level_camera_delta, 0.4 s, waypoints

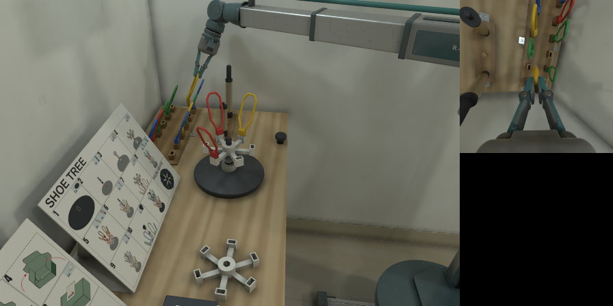R -120 537 1250, -38 91 -18, -92 -39 -7, 5. Base. Camera 749, 0 59 81, 100 1 0

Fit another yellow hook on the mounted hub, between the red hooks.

R493434447531434492495 B500500500
